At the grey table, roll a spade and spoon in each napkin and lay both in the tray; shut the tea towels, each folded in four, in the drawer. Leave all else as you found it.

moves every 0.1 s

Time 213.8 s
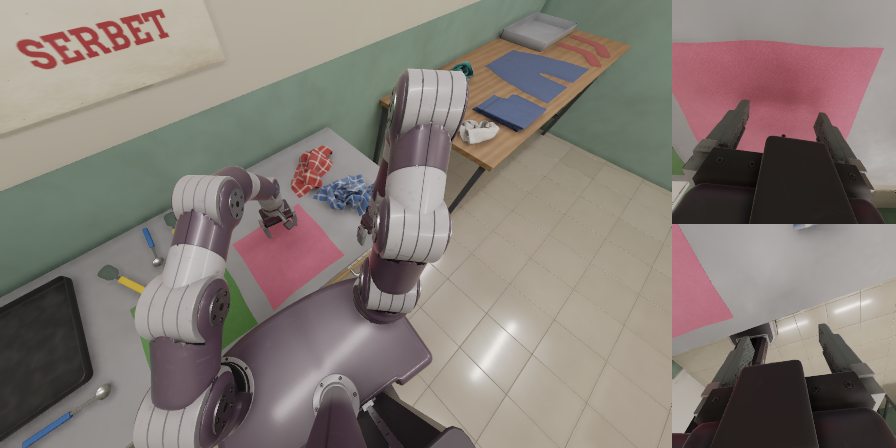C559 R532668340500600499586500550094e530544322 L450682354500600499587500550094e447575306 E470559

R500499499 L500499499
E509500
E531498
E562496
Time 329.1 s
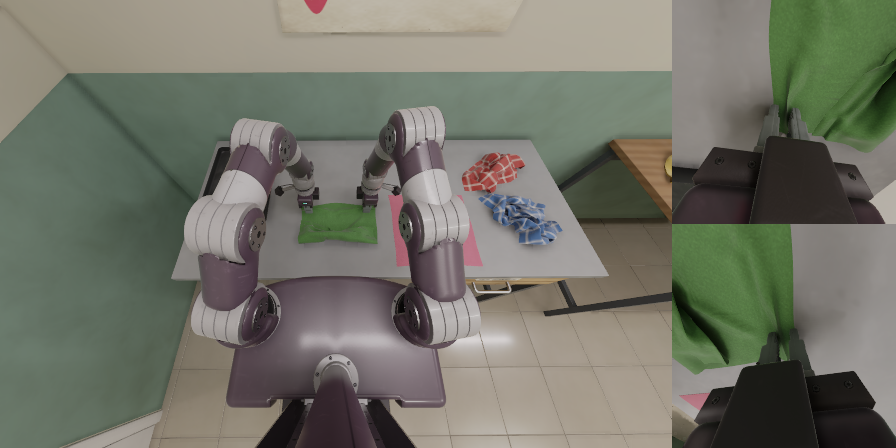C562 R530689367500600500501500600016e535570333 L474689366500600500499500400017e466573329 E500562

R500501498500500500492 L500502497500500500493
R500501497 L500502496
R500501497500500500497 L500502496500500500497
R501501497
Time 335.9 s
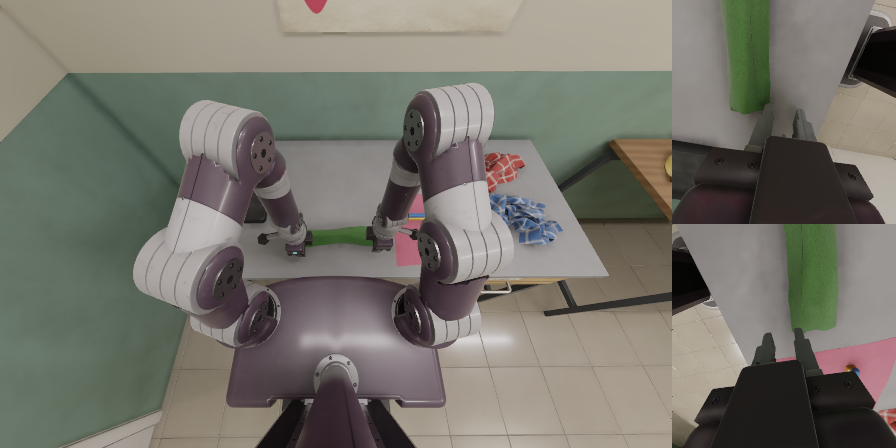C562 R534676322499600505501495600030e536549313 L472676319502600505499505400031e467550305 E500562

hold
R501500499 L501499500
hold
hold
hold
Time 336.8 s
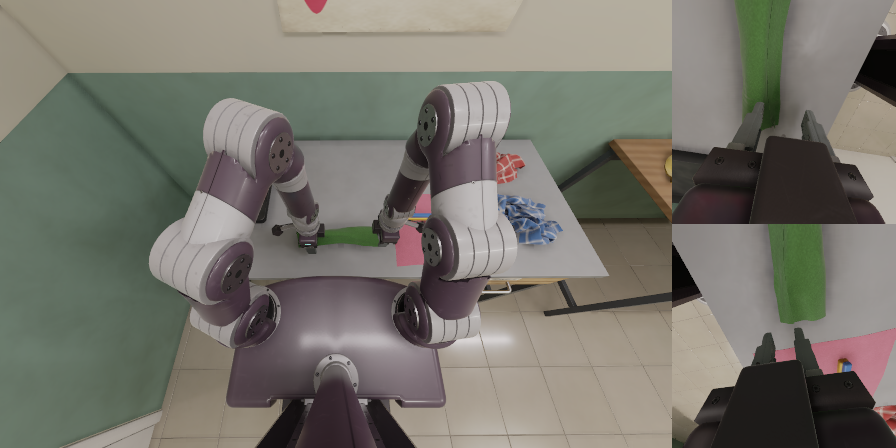C562 R540675328500600503501497600030e541549314 L482676326501600503499503400067e473551307 E500562

R523494519498500500500 L538500522499500500500
R522494519 L535499521498500500512
R519494517499500499500 L528500516
R515495514499500499500 L520501511499500500500
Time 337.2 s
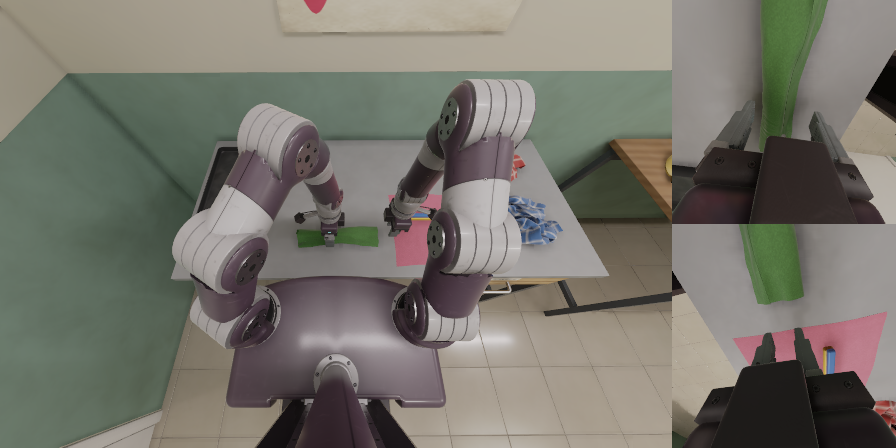C562 R549673336500600501501499600030e548548315 L496677334500600501499501400080e480554310 E500562

R511496511 L511503506
R508497508 L504506502
R506497507 L501509500
R504497506 L501513499
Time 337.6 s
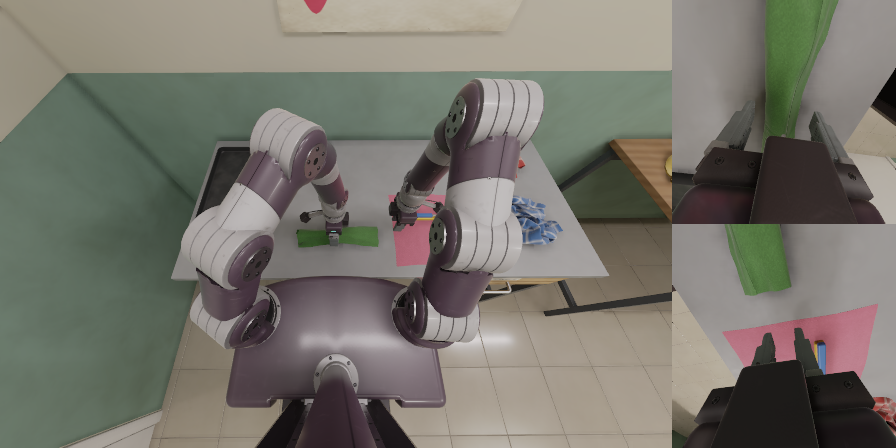C562 R553671340500600501501499600030e551548315 L498680335500600500499500400080e483558312 E500562

R504498505e501500502 L501514500e502514503
R503498504 L501514500
R502498503 L500513499
R501499502 L500510499
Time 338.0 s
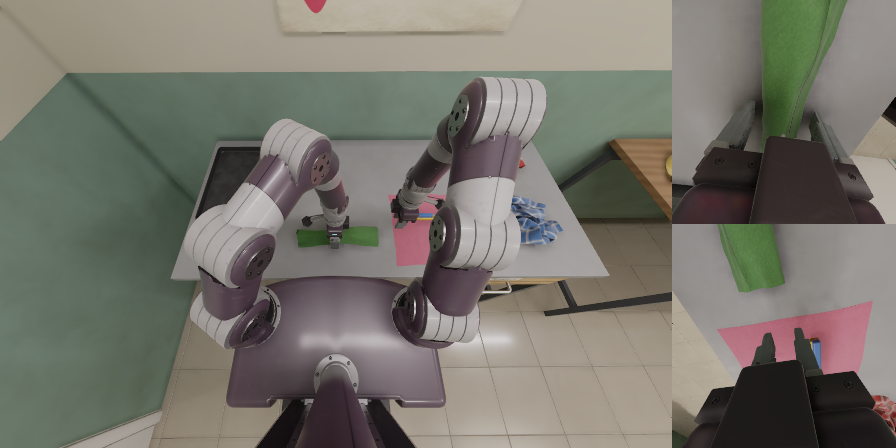C562 R554671342500600501501499600030e552548316 L499686335500600500499500400080e485563313 E500562

hold
hold
L499499499
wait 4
R499498499
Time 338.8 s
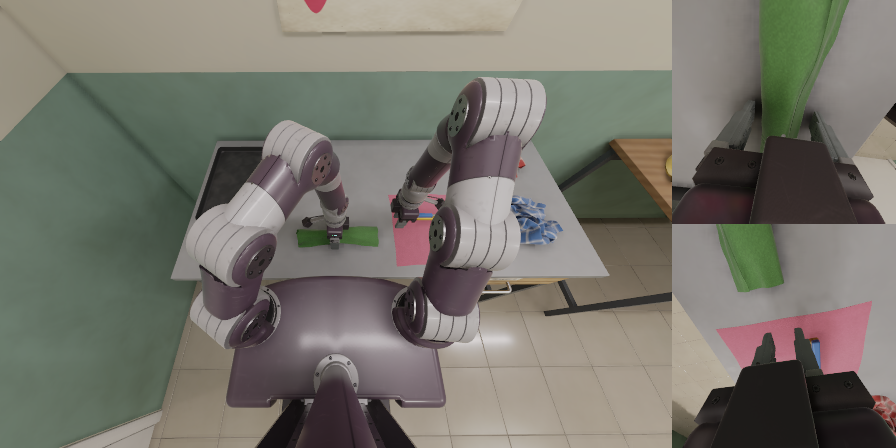C562 R554671342500600501501499600030e552548316 L499687335500600500499500400080e485564314 E500562

hold
hold
hold
L499499500500500500495
hold
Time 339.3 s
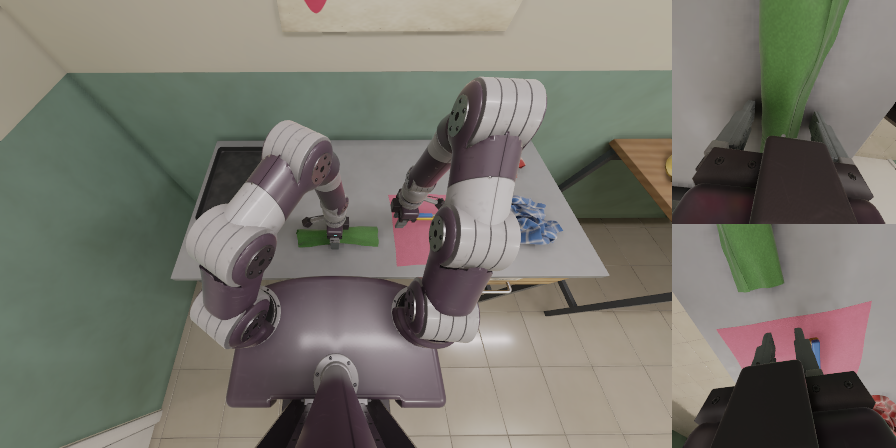C562 R554671342500600501501499600030e552548316 L499687335500600500499500400076e485564314 E500562

L500500499500500499495
hold
L499499499500500500495
hold
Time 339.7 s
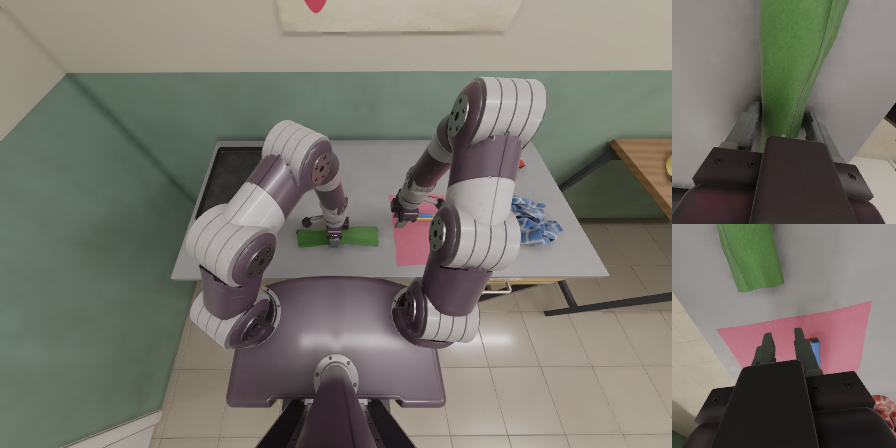C562 R554671342500600501501499600030e552548316 L499687335500600500499500400066e485564314 E500562

L500499499500500500495
hold
L499499499500500500495
hold
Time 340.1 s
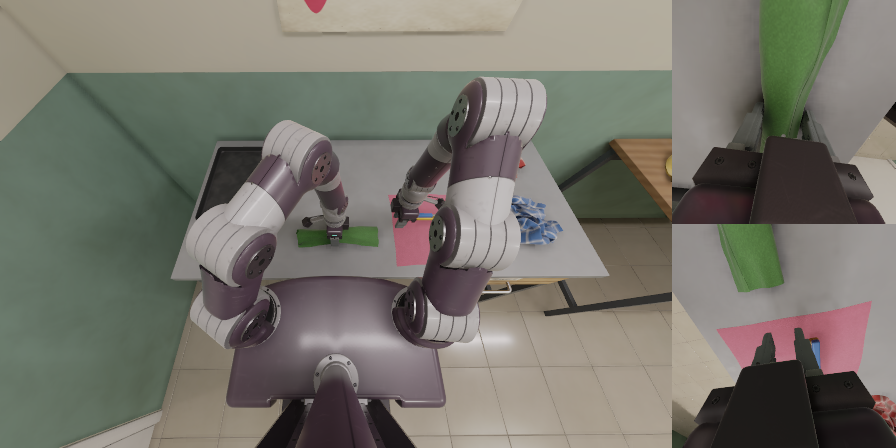C562 R554671342500600501501499600030e552548316 L499687335500600500499500400056e485564314 E500562

L499500499500500500495
hold
L500499499
hold
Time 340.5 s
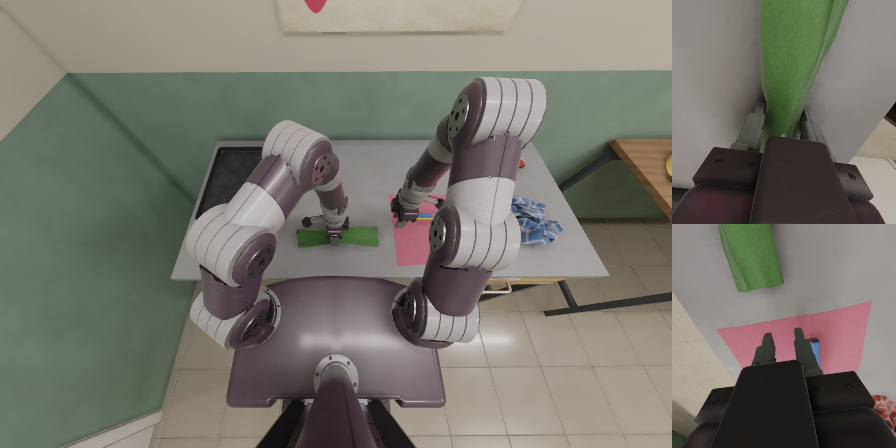C562 R554671342500600501501499600030e552548316 L499687335500600500499500400051e485564314 E500562

L500499499500500500495
hold
L499499500500500500495
hold
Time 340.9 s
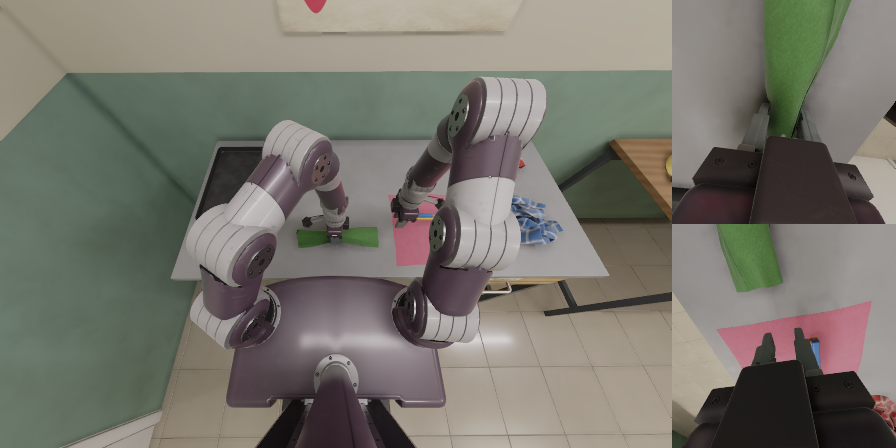C562 R554671342500600501501499600030e552548316 L499687335500600500499500400041e485564314 E500562

L499500499501500500497
hold
hold
hold
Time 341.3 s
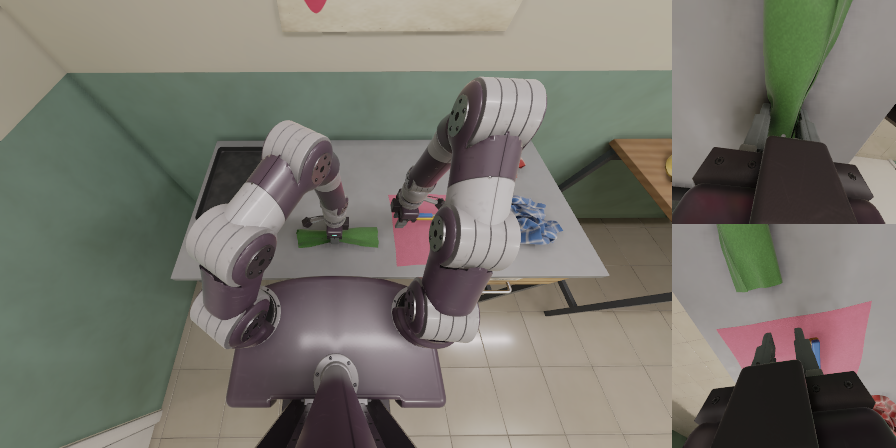C562 R554671342500600501501499600030e552548316 L499687335500600500499500400038e485564314 E500562

L500499499500500500495
hold
L499499500500500500496
hold
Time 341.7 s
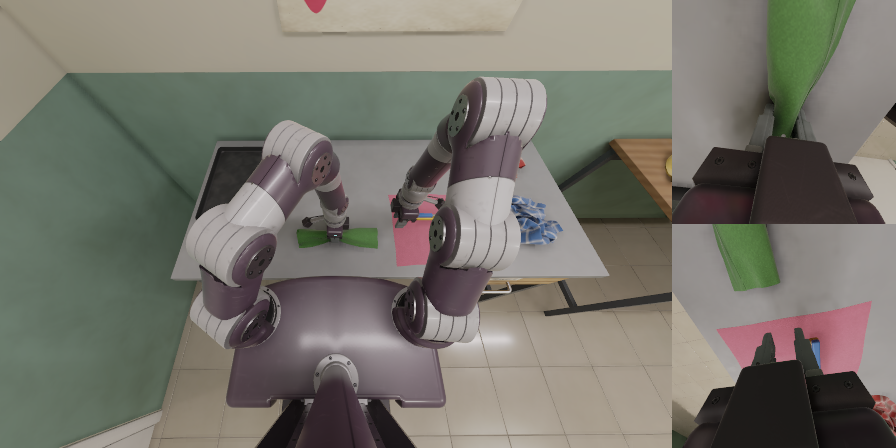C562 R554671342500600501501499600030e552548316 L499687335500600500499500400029e485564314 E500562

hold
hold
L500499499500500500495
hold
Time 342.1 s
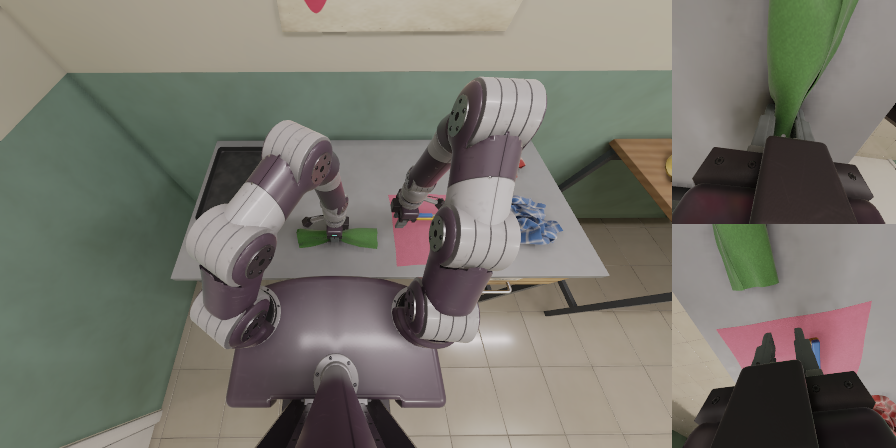C562 R554671342500600501501499600030e552548316 L499687335500600500499500400026e485564314 E500562

L500500499500500500495
hold
L499499499500500499495
hold
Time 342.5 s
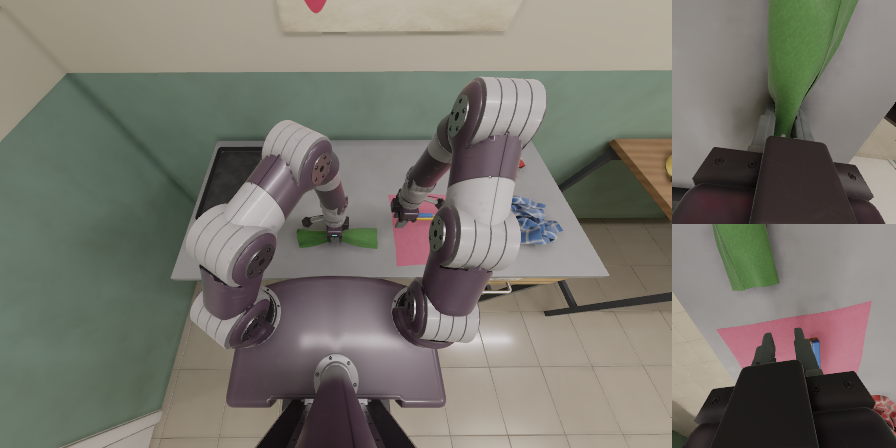C562 R554671342500600501501499600030e552548316 L499687335501600500499500400026e485564314 E500562

hold
hold
L499493500500498500500
L497485501500496500500
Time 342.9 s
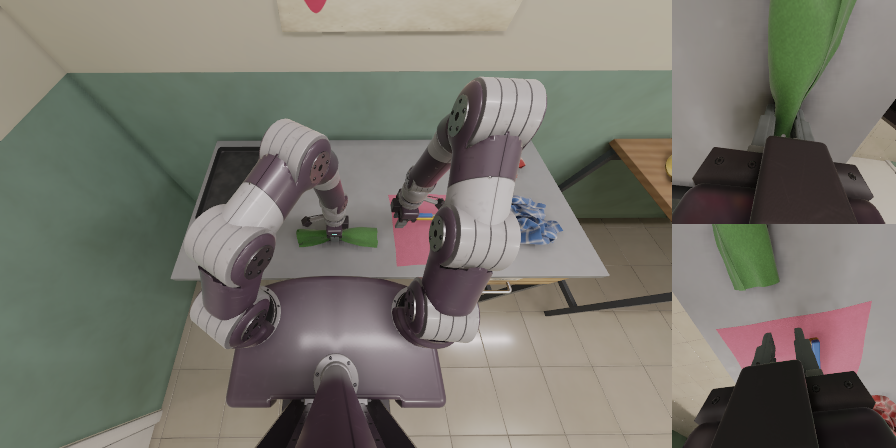C562 R554671342500600501501499600030e552548316 L499685336501600500501500400026e484563314 E500562

L495479502500495500500
L493477503500495501500
L492479504500496501500
L491482506500495500500
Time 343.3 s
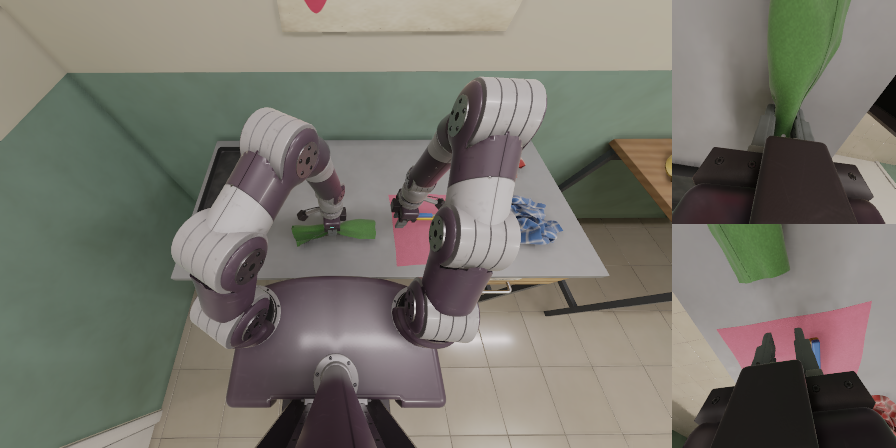C562 R554671342500600501501499600030e552548316 L496676338500600500508500400026e480557311 E500562

L488486508500490500500
L483490509500484500500
L477492512500482500500
L470492515500482500500
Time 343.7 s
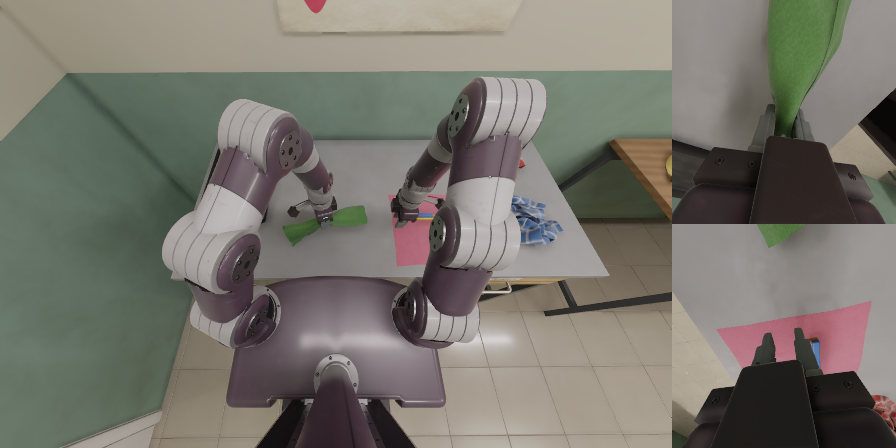C562 R554671342500600501501499600030e552548316 L488672343501600500531500405026e474554311 E500562

L465492518500482500500
L460492520500482501500
L456493521500482501500
L455495522500482501500
